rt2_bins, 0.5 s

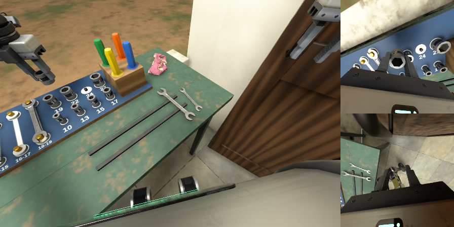R 331 -408 215, 0 0 -100, -51 -86 0, 43. L 547 336 104, 0 0 -100, -10 -100 0, 37. Base. Head -12 55. Camera 112 -14 388, 56 -12 -82, -21 -98 0

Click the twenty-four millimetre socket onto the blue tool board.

0 128 128 128 128 128 128 154 128 127 128 128 128 128 194 92 131 93 128 128
